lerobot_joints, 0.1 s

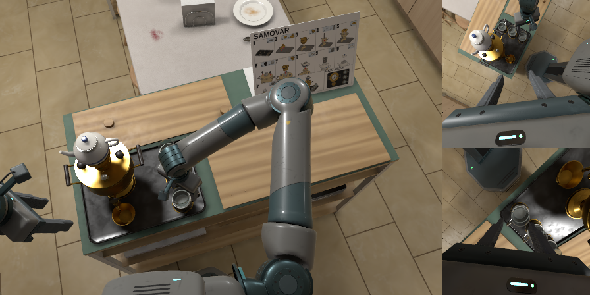R joints 97 27 -111 127 -96 73 -31, 446 -86 132, 0 -1 -100, 76 65 0, 71. L joints 132 55 -81 133 -48 90 -150, 354 200 497, 14 -21 -97, -82 -58 1, 70. Torso joints 747. Base. Camera 52 -95 1294, 40 -12 -91, -29 -96 0
{"right_j1.pos": 96.6, "right_j2.pos": 27.2, "right_j3.pos": -110.6, "right_j4.pos": 127.0, "right_j5.pos": -96.1, "right_j6.pos": 72.7, "right_j7.pos": -31.0, "right_grip.pos": 55, "left_j1.pos": 132.5, "left_j2.pos": 54.5, "left_j3.pos": -81.0, "left_j4.pos": 132.8, "left_j5.pos": -48.5, "left_j6.pos": 90.0, "left_j7.pos": -149.5, "left_grip.pos": 55, "t1.pos": 747.1, "forward.pos": 0.0, "left.pos": 0.0, "turn_left.pos": 0.0}

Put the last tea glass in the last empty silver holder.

{"right_j1.pos": 97.9, "right_j2.pos": 36.8, "right_j3.pos": -112.8, "right_j4.pos": 129.9, "right_j5.pos": -96.8, "right_j6.pos": 72.4, "right_j7.pos": -37.7, "right_grip.pos": 55, "left_j1.pos": 132.6, "left_j2.pos": 54.6, "left_j3.pos": -81.0, "left_j4.pos": 132.7, "left_j5.pos": -48.4, "left_j6.pos": 90.4, "left_j7.pos": -149.6, "left_grip.pos": 55, "t1.pos": 746.4, "forward.pos": 0.0, "left.pos": 0.1, "turn_left.pos": 0.0}
